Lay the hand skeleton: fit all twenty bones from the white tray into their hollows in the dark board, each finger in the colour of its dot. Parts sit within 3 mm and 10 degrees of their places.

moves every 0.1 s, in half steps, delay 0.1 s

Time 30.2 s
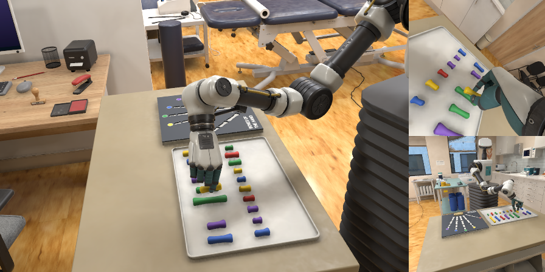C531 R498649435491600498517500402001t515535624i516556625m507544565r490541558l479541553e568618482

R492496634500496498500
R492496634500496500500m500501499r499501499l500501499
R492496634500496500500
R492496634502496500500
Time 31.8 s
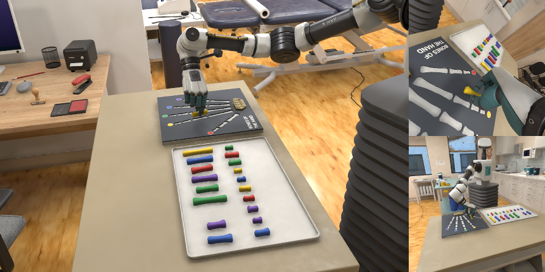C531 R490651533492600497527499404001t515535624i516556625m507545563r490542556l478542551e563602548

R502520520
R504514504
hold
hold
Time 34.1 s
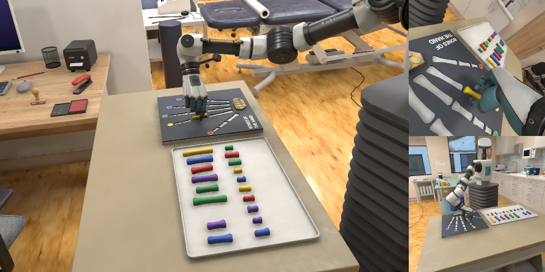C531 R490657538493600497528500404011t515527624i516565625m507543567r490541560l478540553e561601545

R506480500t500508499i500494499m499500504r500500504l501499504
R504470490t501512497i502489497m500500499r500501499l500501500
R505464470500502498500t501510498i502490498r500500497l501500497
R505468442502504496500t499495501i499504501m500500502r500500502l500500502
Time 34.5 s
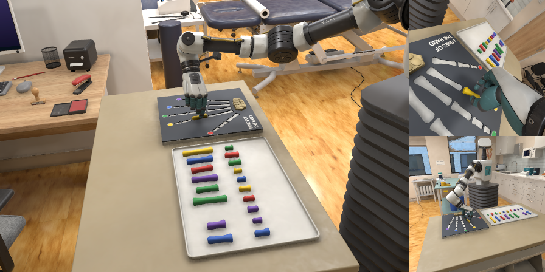C531 R490654537493600498528500404004t515534623i516562624m506543572r490541564l479539558e561601546

R507478416502506494500t499491502i498507502m500500502r500499503l500500502
R506486390502508492500m500500502r500500502l500500503
R508492374502510490500m500500502r500500502
R508494362502512488500r500500501
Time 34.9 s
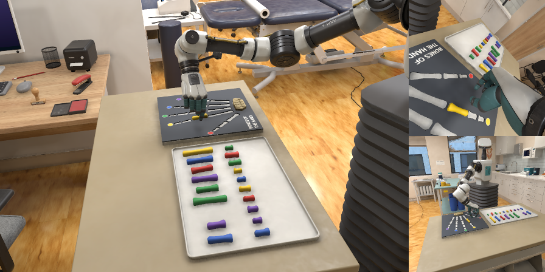C531 R491650523496600499525500403010t515529624i515565625m507543572r490540565l479539559e562605544

R508496362502512488500
R508496358502510488500
R508498360502510488500
R508496360502510488500
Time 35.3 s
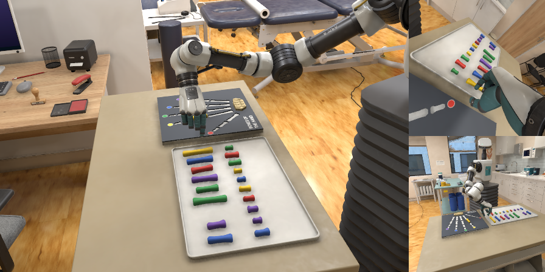C531 R492650497505600501517500401011t515528624i515565625m506543574r490540566l479539559e561612528

R508496360502510488500
R508498366502510490500
R506502378502510492500
R506510400500508492500
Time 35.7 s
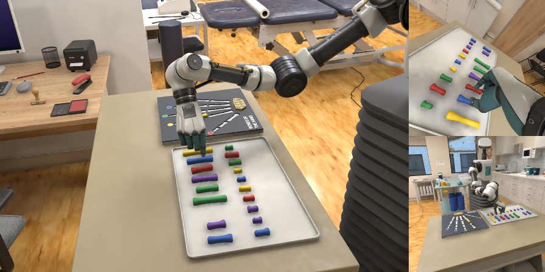C531 R493650470513599501511500401011t515528624i515565625m506543574r490540566l479539559e558613507

R505518424500506494500
R503526454
R504526480
R504524496
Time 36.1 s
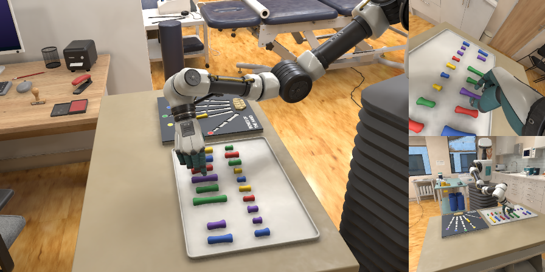C531 R494654454517598501506500400011t515528624i515565625m506543574r490540566l479539559e558611495

R504520502
R502512500
hold
hold
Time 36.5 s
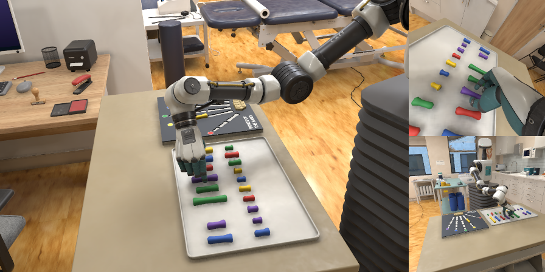C531 R494658454517598501506500400011t515528624i515565625m506543574r490540566l479539559e558611494

R504496500
hold
hold
R502500500t500504500i500497500
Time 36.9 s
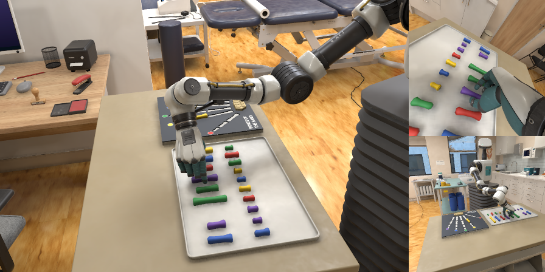C531 R494659454517599501506500400011t515528624i515565625m506543574r490540566l479539559e558611494

R502502500500502500500
R502502500t500504500i500497500
Rt500504500i500497500
Ri500497500
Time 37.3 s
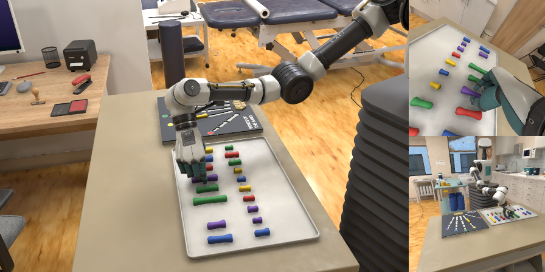C531 R494659454517599501506500400006t515532624i515563625m506543574r490540566l479539559e558611494

Rt500503500i500496500
Rt500504500i501496500
Ri500500501
Rt500503499i500497499
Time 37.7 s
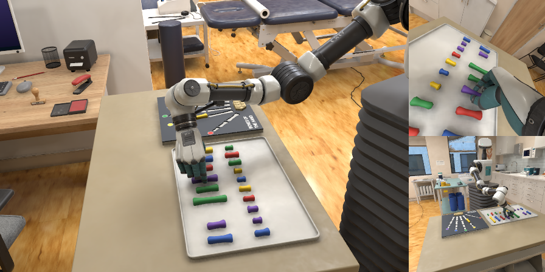C531 R494659454517599501506500400001t515535625i516560626m506543574r490540566l479539559e558611494

Rt501506497i501492497m500500498r500500498l500500498
Rt501509496i502488495m500500497r500500497l501500497
R502492500t501510497i502490497m500500497r500500497
R504484500t501511497m500500497r500500497l501501497
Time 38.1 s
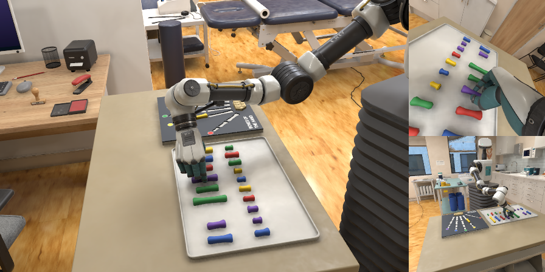C531 R494660454517599501506500400000t515535624i516557625m507543572r490540564l479539557e558611494

R504470506m500500497r500500497
R506458514m500500497r500500497l500500498
R507452536i501490496m500500497r500500497l500500498
R511456564
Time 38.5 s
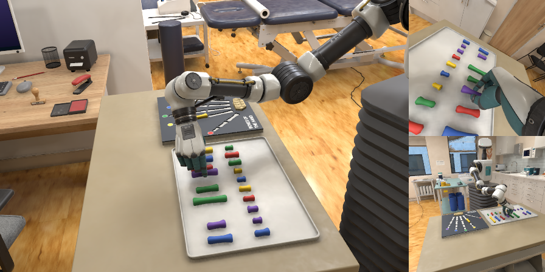C531 R494654456517599501506500400000t515536624i516558625m507544568r490540560l479540554e559612496

R514468594500502500500m500500497r500501497l500501498
R518480616500504498500
R520490628500506498500m500500497l500501498
R520494634500506498500
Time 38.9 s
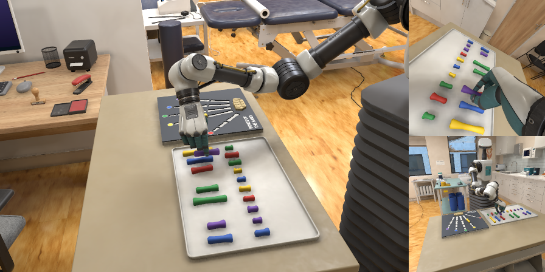C531 R496649474517599501504500400000t515536624i516558625m507544565r490541557l479541552e560615510

R520496634500506500500m500501498r500501499l500501499
R520496632500508500500
R520496634500508500500
R520496634500510498500r499502500
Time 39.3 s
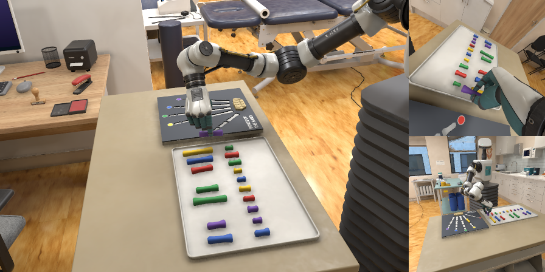C531 R500649500517599500499500400000t515536624i516558625m507545563r490542556l478542551e565614535

R518496632500510500500
R518498634500512500500
R520496634500512500500
R520496632500514500500
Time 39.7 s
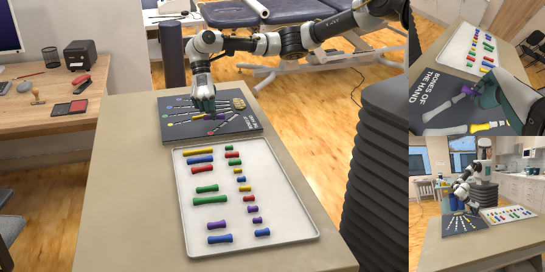C531 R503649526517599499492500400000t515536624i516558625m507545563r490543556l478542551e572604557

R520496632500514500500
R520496632500516500500
R518496626500516500500
R518500614502514500500
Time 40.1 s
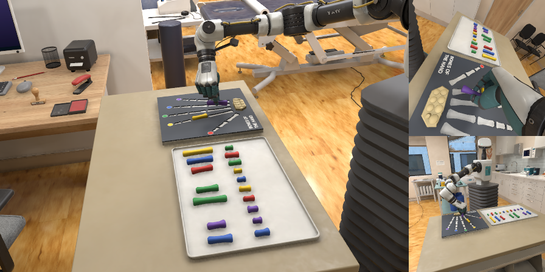C531 R506649551517599497482500402000t515536624i516558625m507545563r490543556l478542551e577589571

R516506594502512500500
R513516572502510500500
R511520542500506500500
R508522516
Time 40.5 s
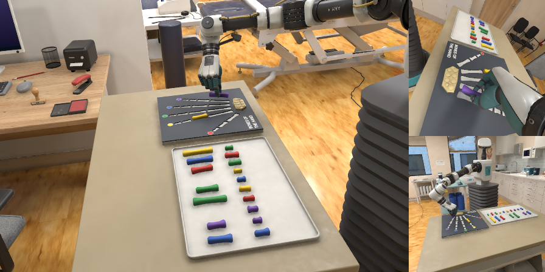C531 R508652569516599495474500403000t515536624i516558625m507545563r490543556l478542551e577585573

R506514502
hold
R504498496
hold
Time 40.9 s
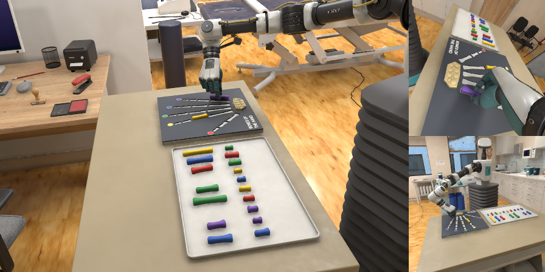C531 R508655570517599495474500403000t515536624i516558625m507545563r490543556l478542551e577588571

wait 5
R506498496
R508502496
R508506498
R506506498500498500500
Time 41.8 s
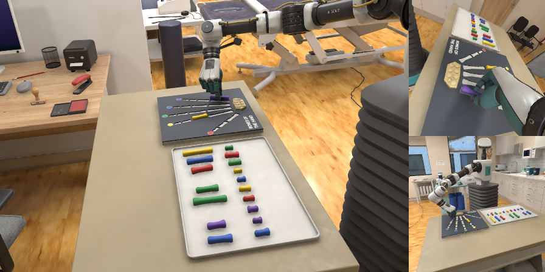C531 R509655570516599496474500403000t515536624i516558625m507545563r490543556l478542551e577588571

hold
hold
hold
Rt501508498i501493498
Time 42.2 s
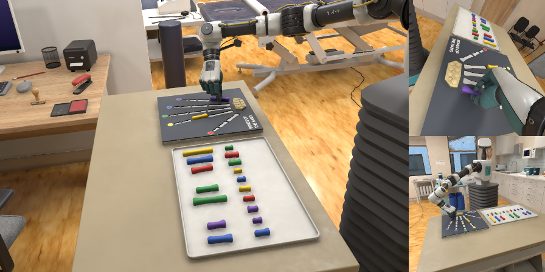C531 R509657570517599496475500403001t515536624i516558625m507545563r490543556l478542551e576590570

Rt500503499i500498499
Rt500499500i500501500
Rt500497500i500503500
Rt500495500i500504500
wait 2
Rt500498500
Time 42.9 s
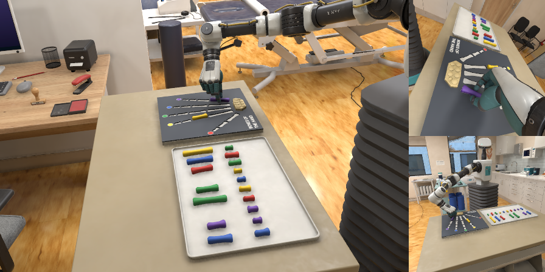C531 R509657570517599496475500403007t515532624i516563625m507545563r490543556l478542551e576590570

R504494498t500498500
R504484498t500499500
R504472494t500499500m500500502r500499502l500499501
R504464480t500499500i499501500m500497504r500498506l501497503
R503464458498500498500m500499507r500499504l501498505
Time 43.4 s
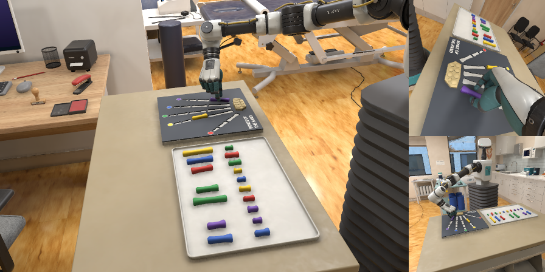C531 R509655570517599496475500403009t515530624i516563625m507545563r490543557l478542551e577588571

R503470428498496496500i500501500m500500504r501497504
R498478402498494496500m500500503r500498504l500500502
R494488378498494496500m499500502l500500502
R490492366496494496500r500500502
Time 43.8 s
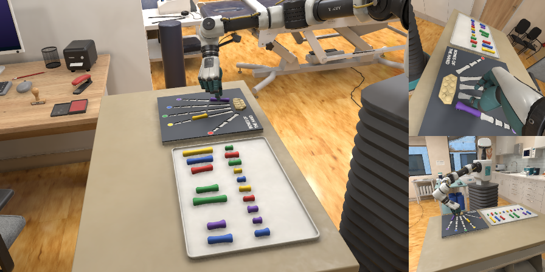C531 R508650558519598495477500403010t515529624i515565625m507543569r490540563l479539556e578584574

R488494358496492496500m500500502r500501502l500500502
R485494356498492498500m500500502
R486496360498492500500m500500502l501500502
R484496360498490500500m500500502
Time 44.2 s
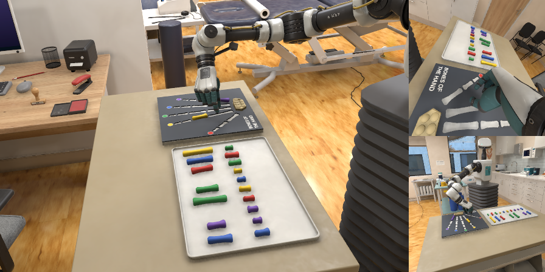C531 R506649532522597495482499402010t515529624i516565625m506543571r490540566l478539558e576596566

R484496360500490502500
R483496358500490502500m500501502
R486498358500492504500
R488498360500492504500
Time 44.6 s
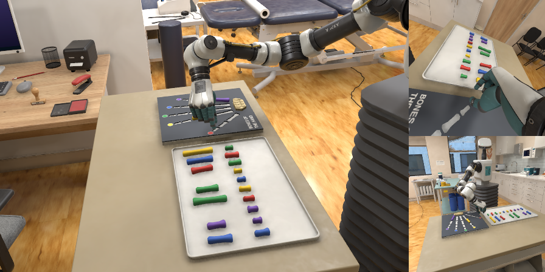C531 R502649505521598496488498401010t515529624i516565625m506543573r490540566l479539559e569611547

R490498360502492506500
R490496360502490506500
R492498360502490506500
R494498360500490508500
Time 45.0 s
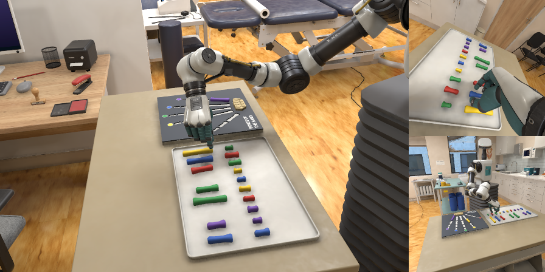C531 R499649478519598497494499400010t515529624i516565625m506543574r490540566l479539559e564618521

R496498360500492510500
R498498362502492510500
R502502372502494510500
R504506384502494510500
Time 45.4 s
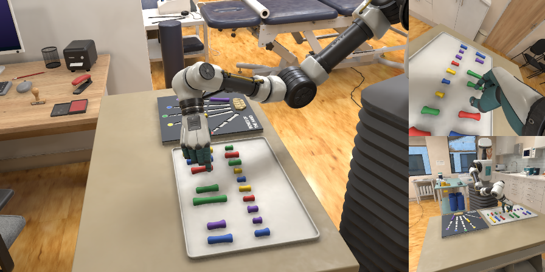C531 R497649451514599499500499400010t515529624i516565625m506543574r490540566l479539559e562617496

R504516414500496508500
R505522438500496506500
R505528468500498504500
R504526488
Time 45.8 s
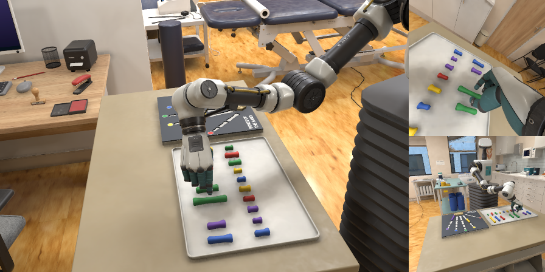C531 R498653433510599500503500400010t515529624i516565625m506543574r490540566l479539559e563612482

R502522500
R502516500
R502508498
hold
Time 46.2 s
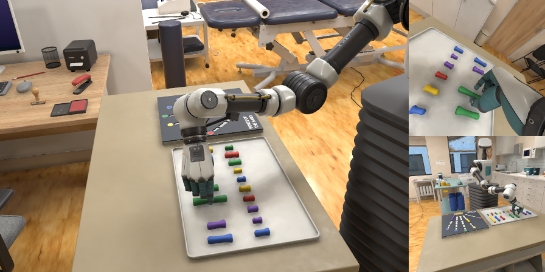C531 R497658432509600500504500400010t515529624i516565625m506543574r490540566l479539559e564613481

hold
R504496500
hold
hold
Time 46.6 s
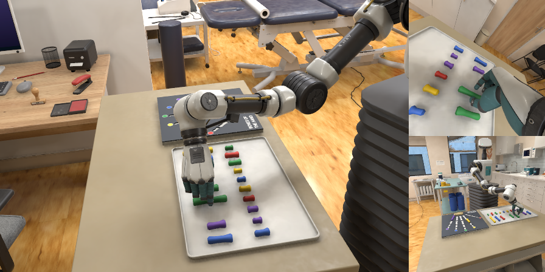C531 R498658431509600500504500400010t515529624i516565625m506543574r490540566l479539559e564613481

R502500500t500503500i500496500
R502504500
Rt500503500i500496500
R502500500t500503500i500496500
Ri500496500
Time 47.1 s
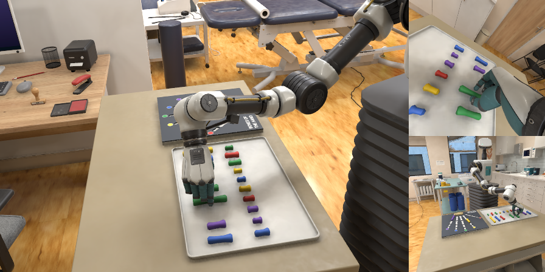C531 R498659431509600500504500400006t515532624i516561625m506543574r490540566l479539559e564613481

Rt500503500i500496500
Rt500503500
R502496500t500501500
Rt500505498i501493497m500500498r500500498l500500499
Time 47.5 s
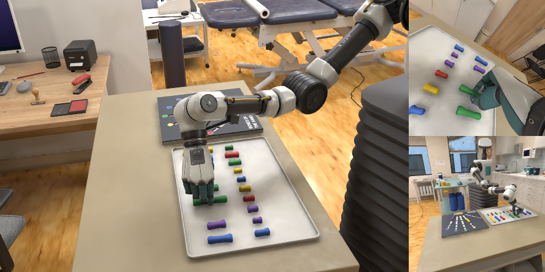C531 R497659432509600500504500400002t515534624i516558626m506543574r490540566l479539559e564613481

Rt501509497i502489496m500500497r500500497l500500497
Rt501510497m500500497
R502496502t501511497m500500497r500500497l501500497
Rm500500497r500500497
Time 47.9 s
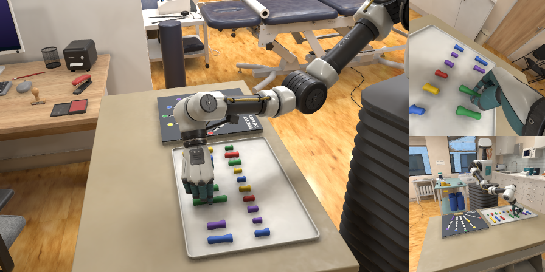C531 R497660432509600500504500400001t515534624i516556625m506544571r490540563l479539557e564613481

Rm500500497l501501498
Rm500500497r500500497l500500498
hold
Rm500500497r500501497l500500498
R502492498
